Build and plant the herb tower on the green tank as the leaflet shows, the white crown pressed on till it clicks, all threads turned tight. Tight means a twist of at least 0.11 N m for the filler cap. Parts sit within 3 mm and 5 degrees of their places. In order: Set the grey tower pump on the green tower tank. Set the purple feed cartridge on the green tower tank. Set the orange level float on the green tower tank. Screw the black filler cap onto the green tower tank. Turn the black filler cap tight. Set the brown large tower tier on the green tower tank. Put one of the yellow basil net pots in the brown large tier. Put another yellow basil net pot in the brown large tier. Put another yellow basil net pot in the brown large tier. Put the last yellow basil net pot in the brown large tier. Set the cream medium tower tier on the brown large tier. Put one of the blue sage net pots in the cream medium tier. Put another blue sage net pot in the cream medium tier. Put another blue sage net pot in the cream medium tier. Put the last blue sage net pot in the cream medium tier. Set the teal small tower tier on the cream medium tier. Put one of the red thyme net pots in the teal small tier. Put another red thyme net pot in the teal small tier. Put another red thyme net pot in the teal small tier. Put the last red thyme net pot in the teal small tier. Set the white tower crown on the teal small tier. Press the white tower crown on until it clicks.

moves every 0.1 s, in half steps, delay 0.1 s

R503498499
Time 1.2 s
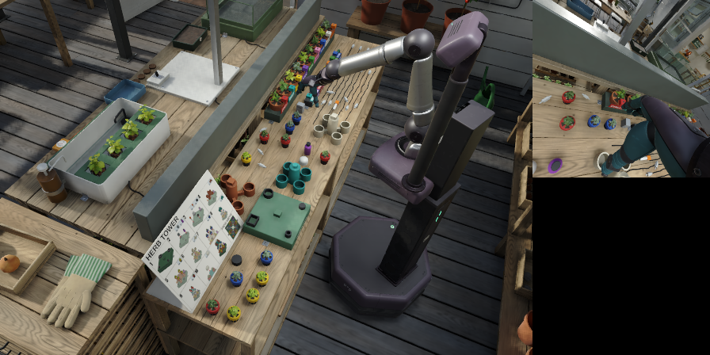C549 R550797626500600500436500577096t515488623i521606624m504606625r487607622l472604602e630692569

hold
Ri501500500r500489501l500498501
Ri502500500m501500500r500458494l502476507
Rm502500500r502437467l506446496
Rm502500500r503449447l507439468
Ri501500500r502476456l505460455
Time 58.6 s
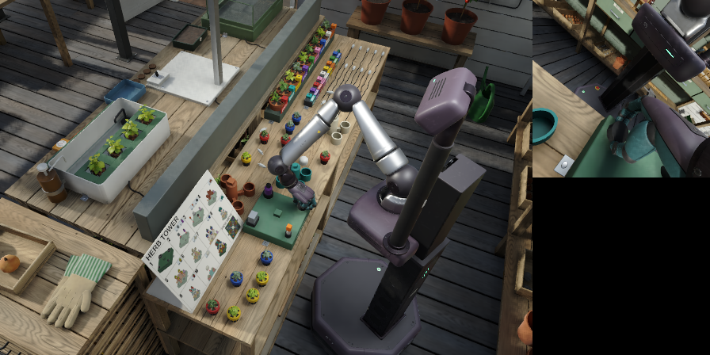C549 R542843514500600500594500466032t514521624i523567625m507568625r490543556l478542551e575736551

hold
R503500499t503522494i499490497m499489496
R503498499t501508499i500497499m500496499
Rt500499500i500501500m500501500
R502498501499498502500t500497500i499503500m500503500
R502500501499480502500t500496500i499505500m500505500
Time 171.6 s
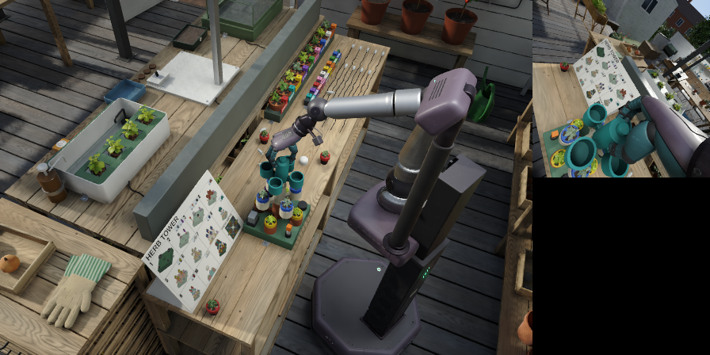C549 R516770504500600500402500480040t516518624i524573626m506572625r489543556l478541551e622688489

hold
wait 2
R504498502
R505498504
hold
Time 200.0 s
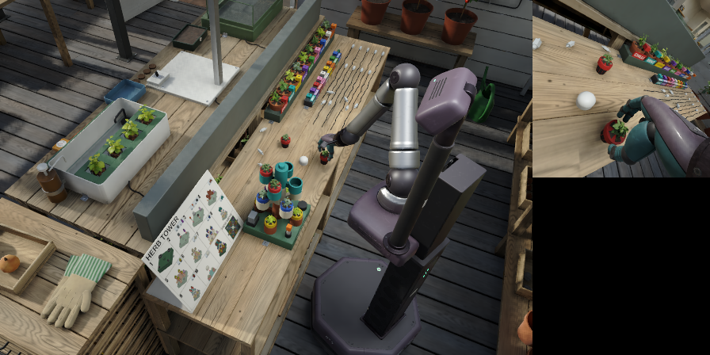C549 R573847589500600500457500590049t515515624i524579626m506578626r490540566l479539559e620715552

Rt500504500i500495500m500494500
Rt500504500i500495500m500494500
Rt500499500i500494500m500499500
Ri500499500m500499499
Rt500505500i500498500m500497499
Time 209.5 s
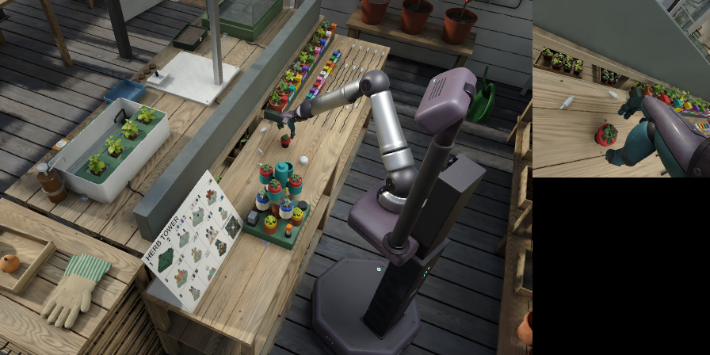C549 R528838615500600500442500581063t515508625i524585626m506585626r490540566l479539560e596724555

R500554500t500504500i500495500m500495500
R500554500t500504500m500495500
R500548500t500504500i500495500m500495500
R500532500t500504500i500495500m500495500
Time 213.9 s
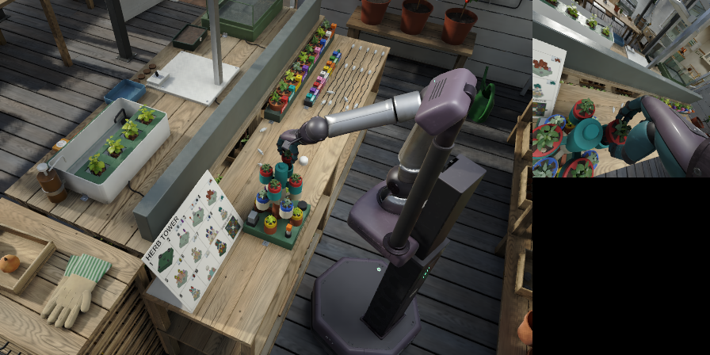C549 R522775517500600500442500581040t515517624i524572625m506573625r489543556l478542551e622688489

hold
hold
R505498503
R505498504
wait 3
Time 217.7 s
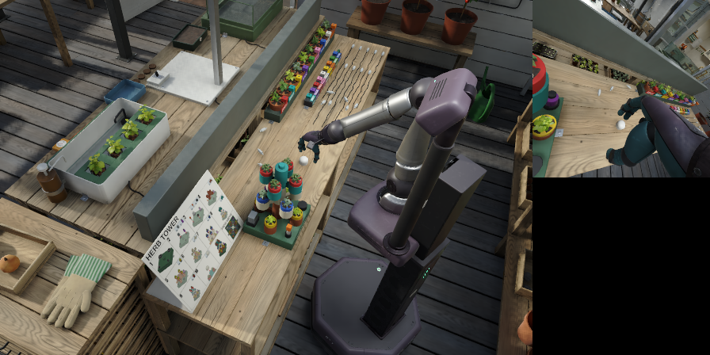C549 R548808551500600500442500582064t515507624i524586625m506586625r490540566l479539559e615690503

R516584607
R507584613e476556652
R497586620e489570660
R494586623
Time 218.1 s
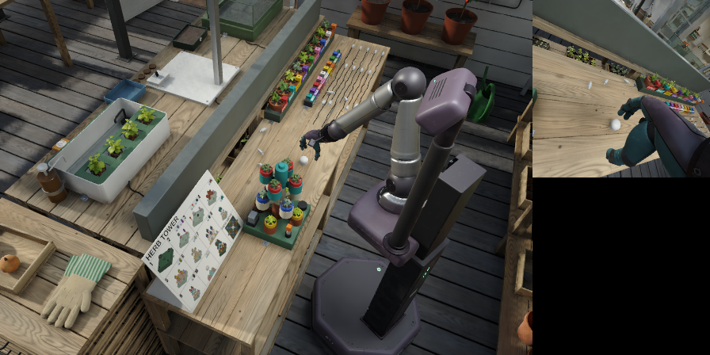C549 R550822568500600499442501581064t515507624i524586625m506586625r490540566l479539559e609697525

R494592612
R495596592
R497594563
R499580535
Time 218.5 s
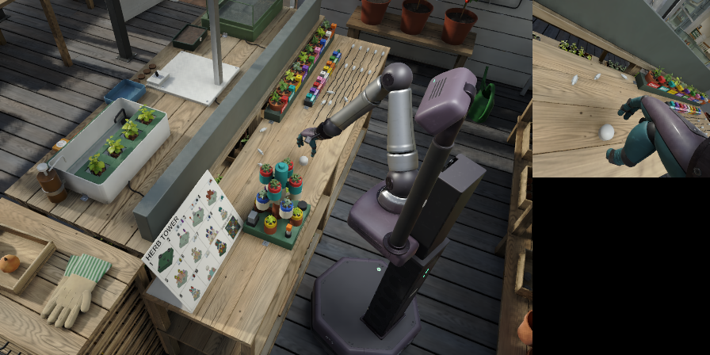C549 R549836586500600499442501581064t515507624i524586625m506586625r490540566l479539559e609711547

R500558513
hold
hold
hold
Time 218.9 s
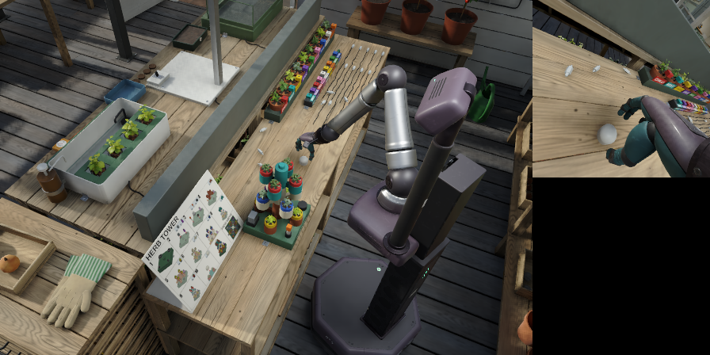C549 R549846589500600500442500581064t515507624i524586625m506586625r490540566l479539559e610718554

R500500500
hold
Rt500502500i500499500m500499500
R501506498t500505500i500495500m500495500
R501516498t500505500
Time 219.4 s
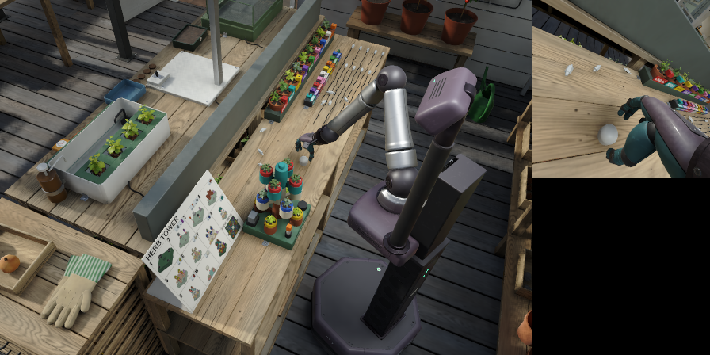C549 R549846589500600500442500581061t515509624i524585625m506585625r490540566l479539559e610718554

R501530498t500505500i500495500m500495500e507532528
R501542498t500504500i500495500m500495500
R499544497t500504500i500495500m500495500
R499542497t500504500i500495500m500495500
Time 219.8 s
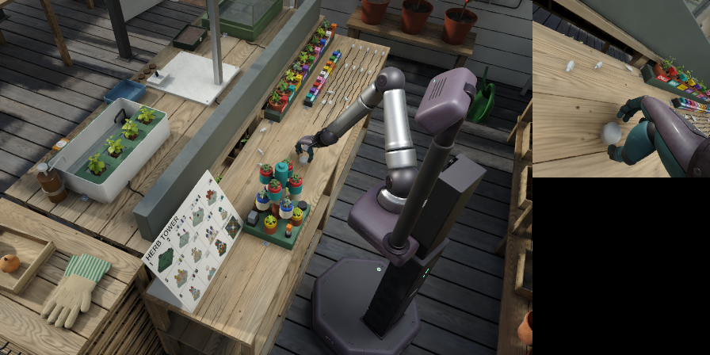C549 R549852589500600500442500581049t515514624i524578625m506578625r490540566l479539559e611724559

R499532497t500504500i500495500m500495500
Rt500504500i500495500m500495500
Rt500504500i500495500m500495500
Rt500504500i500495500m500495500
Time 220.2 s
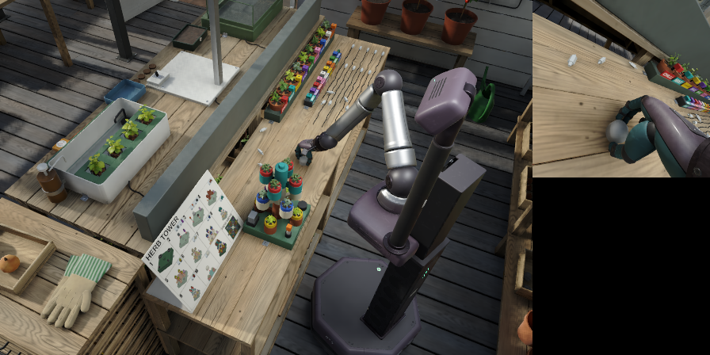C549 R548856589500600500442500581039t515519624i524572625m506572626r490540566l479539559e611728561

Rt499500500i500495500m500498500
Rt500501500i500499500
Rt500508499i499497499m500497499r500500499l500500499
Rt502516497i499495498m500494497r500500497l501500497
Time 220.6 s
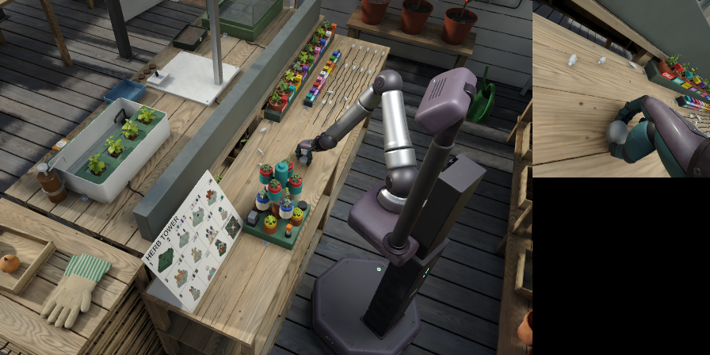C549 R548856589500600500442500581037t515518624i524570626m506571626r490540566l479539559e611728561

Rt502519496i499492498m500492497
Rr500500497
R501486498i499491498m500491497r500500497l501501497
R500466496
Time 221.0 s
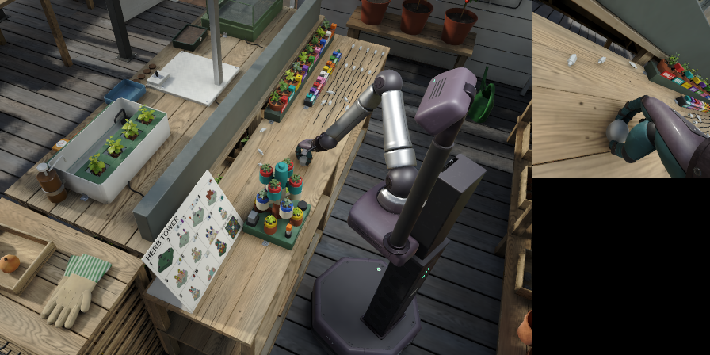C549 R548856589500600500442500581034t515521624i524570625m506570625r490540562l479539556e611727561

R495438482m500491498r500500497
R487412461r500501497l500500498e484418431
R480394440e478402406
R472384423r500501497l500500498e473394384
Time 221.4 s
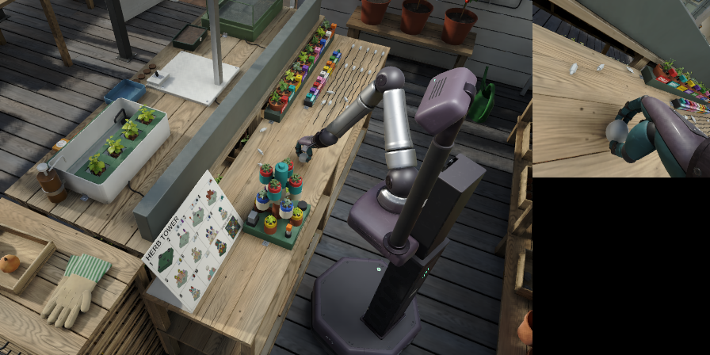C549 R547844584500600500442500582034t515521624i524569625m507570625r490541559l479540553e609717552

R471378416e470392360
R469376411e473398344
R468376412r500501499l500501499e485408338
R468376412500500500500e509426352
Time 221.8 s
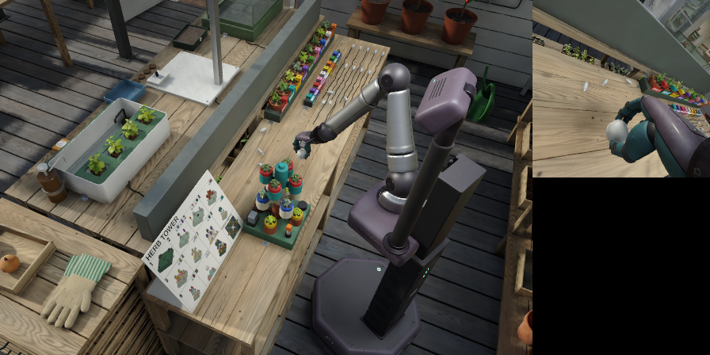C549 R542825571500600500442500581034t515521624i524569625m507570625r490541557l479540552e605700530

R469378415e536440371
R470378413r499502499l500501500
R471378411
R472378410
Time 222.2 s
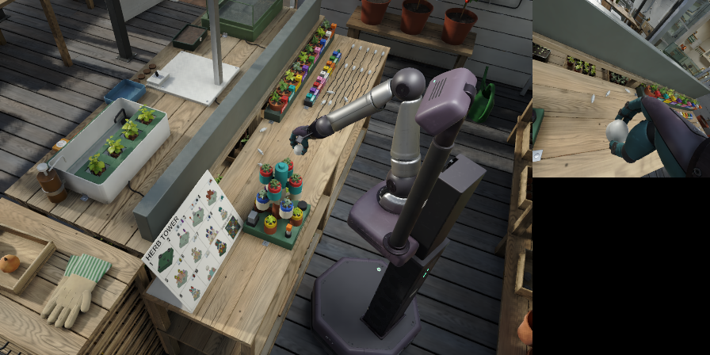C549 R536806558500600501442499582034t515521624i524569625m507570625r490543556l478542551e611692510

R472378410
R471378407
R469378406
R467378405
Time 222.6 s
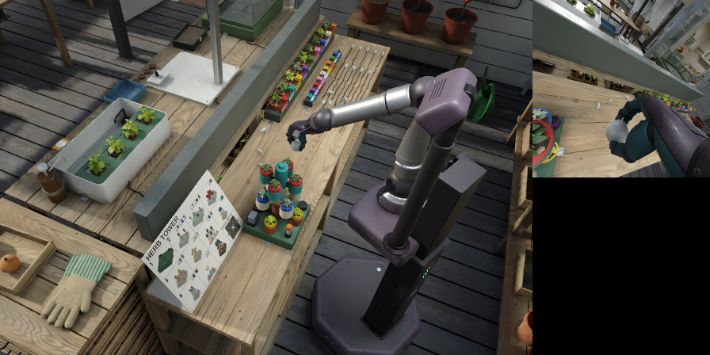C549 R531786544500600501442499582034t515521624i524569625m507570625r489543556l478542551e620688494

R466382403
R465386400
R462398392
R460414382
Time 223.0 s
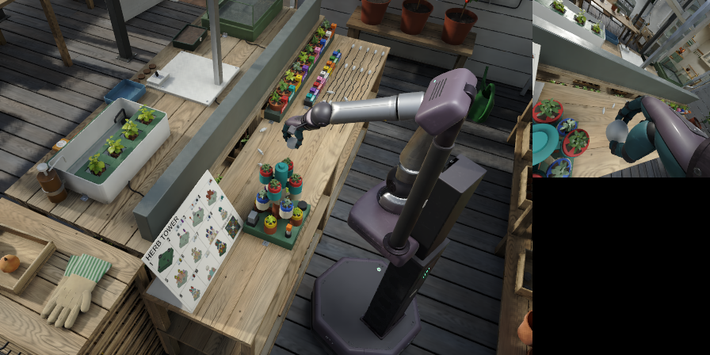C549 R526769529500600501442500581034t515521624i524569625m507570625r489543556l478542551e625688484

R456438376
R455466373
R461496394
R474524428
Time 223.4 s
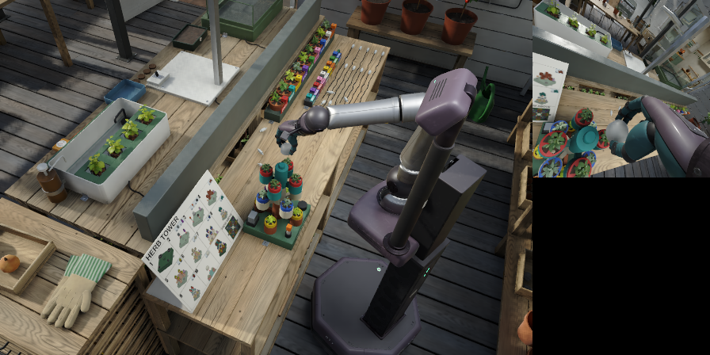C549 R518761509500600500442500581034t515521624i524569625m507570625r489543556l478542551e623688488

R487532461
R498526486
hold
R503504499
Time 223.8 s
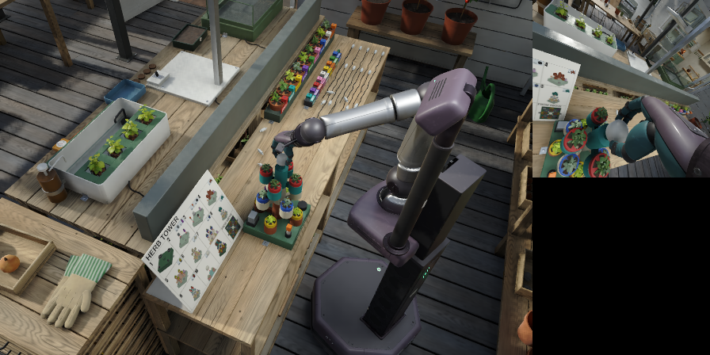C549 R517766505500600500442500581034t515521624i524569625m507570625r489543556l478542551e620688492

hold
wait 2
R502506501504500502500
R500512500508500502500
R501520498508500502500
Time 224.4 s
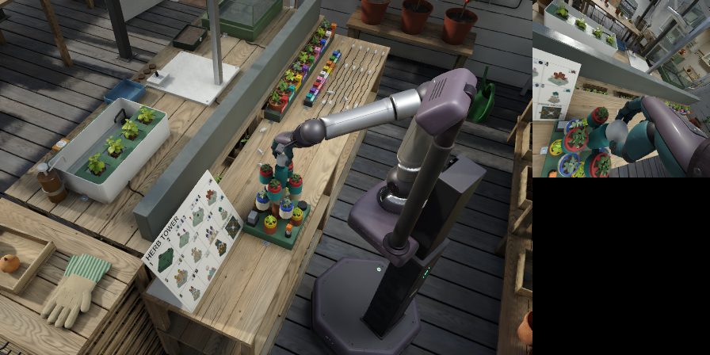C549 R516766504500600501442499581034t515521624i524569625m507570625r489543556l478542551e619688493

R501524498
R502526501
R502524501
R504518502
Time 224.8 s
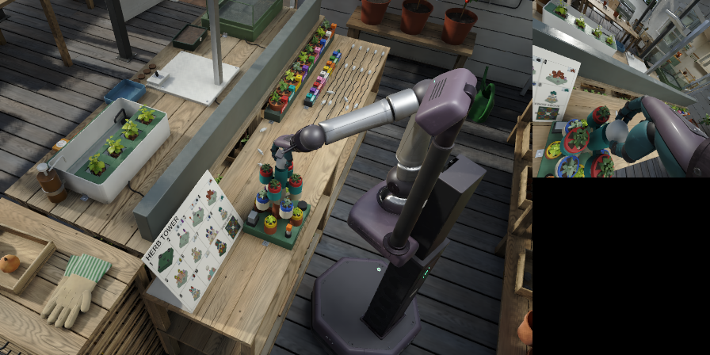C549 R516770504499600504442497581034t515521624i524569625m507570625r489543556l478542551e617689495

hold
hold
hold
Rt502512498i499493499m499493498
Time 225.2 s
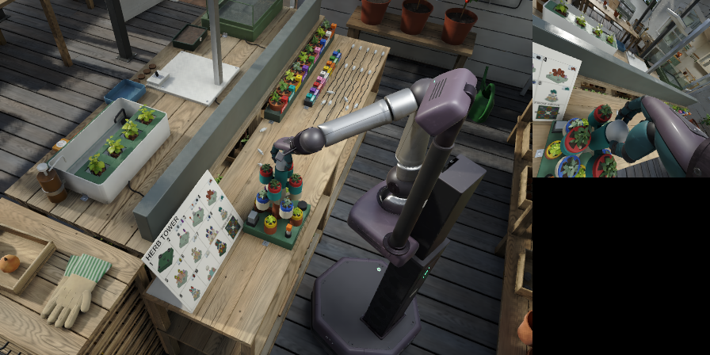C549 R516772504499600504442496581033t515521624i524569625m507570625r489543556l478542551e617689496

R502498501t501504499i500498499m500498499
Rt500499500i500501500m500501500
R502496501t500497500i500503500m501503500
R503486499t500496500i500505500m500505500
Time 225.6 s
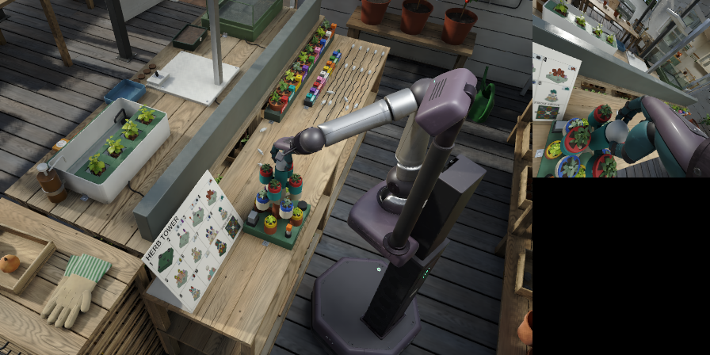C549 R516772504499600504442497581037t516519624i524571625m507572626r489543556l478542551e617689496

R504472500501500503500t500489500i500513500m500513500r500498503l501498503
R506460501505506509500t499491500i499510500m500511500r500499503l500499503
R509454500508512517500t499496500m500506500r500498506l501498506
R510458498511518525500r500499503l500500504
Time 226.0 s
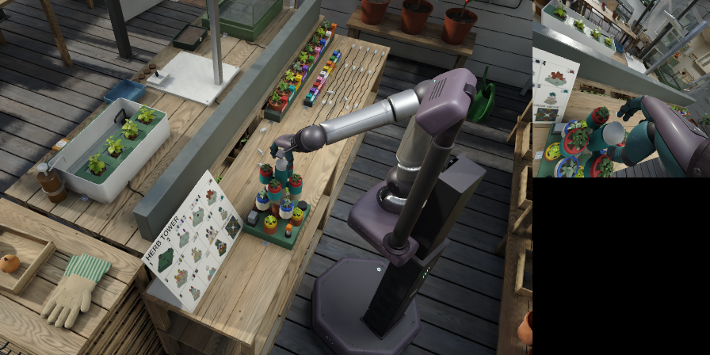C549 R516767505496600506444493583058t515510624i524582625m507583626r490542560l478540555e620688492

R510464498513522528500r500500502
R510472498512520526500r500500502l500500502
R509478500512516521500
R506486501507510514500r500500502
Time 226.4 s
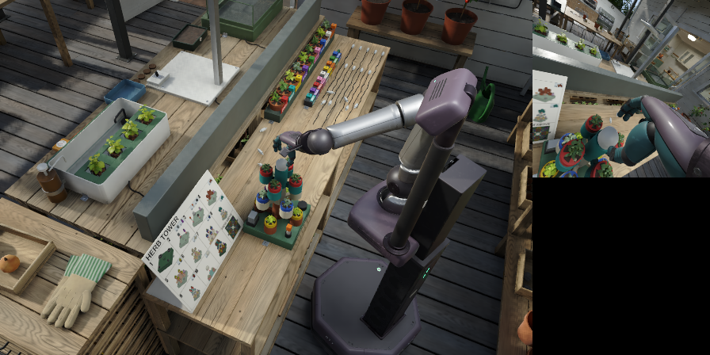C549 R517762504483598513455480587056t515511624i523582625m507583626r490541563l478540558e624688487

Rr500500502l501500501
R502498501501502503500
Rr500500502
R502500501r500499501l500499501
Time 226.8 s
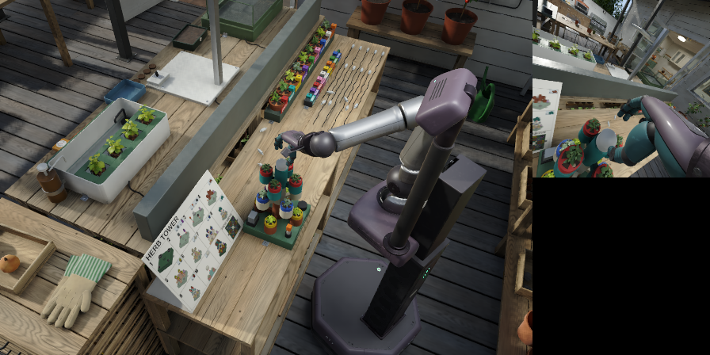C549 R517761504481597515458478588056t515511624i523582625m507583626r490541565l479540559e624688486

Rr500499501
Rt501500500
Rt516508501i501510500m500504501r500500502
Rt542528495i502529495m499516501r500500517l501500504
Rt553551479i503546483m499542496r497527548l497508530
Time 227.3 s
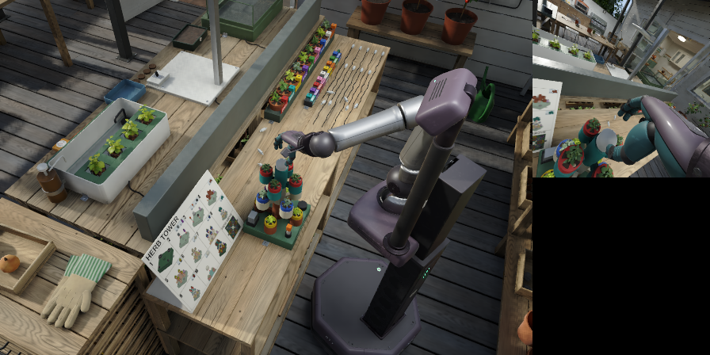C549 R517761504481597515458478588057t533519625i524594625m506588627r490539570l478539561e624688486

Rt538568461i502547475m498556484r493578546l487543544
Rt500569454i501527482m498547480r493598516l479576524
Rt485546467i500512490l484574496
Rt488519487i500506494m500510491l494538487
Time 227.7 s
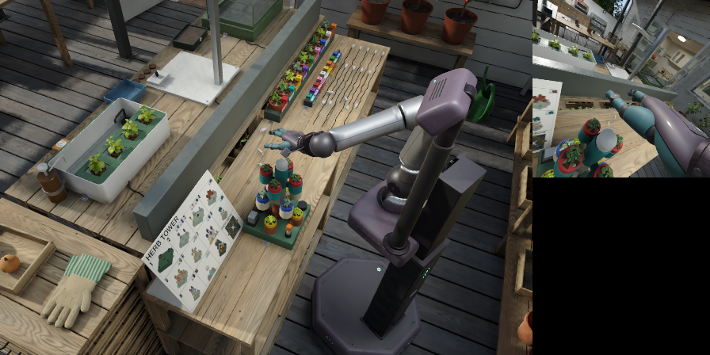C549 R517761504481597515458478588030t564598578i527638602m504646609r483632609l460607598e624688486

Rt495501501i497494506m500499501r500509492l500512491
Rt498486510i491464524m499462518r501481511l500496503
Rt489472513i491430528m500413506r504433513l506465514
Rt477460507i495422516m502405470r507406481l514429498
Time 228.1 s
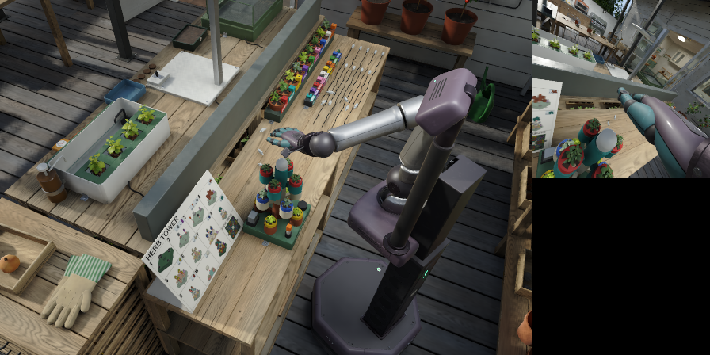C549 R517761504481597515458478588002t555589586i518607624m504606625r484613617l461608597e624688486

Rt469457496i499442501m502437453r506427454l517430468
Rt476469493r504467454l507458459
Rt486483494r501494478l505490471
Rt493493498i500495499m501499494r500499493l503500490
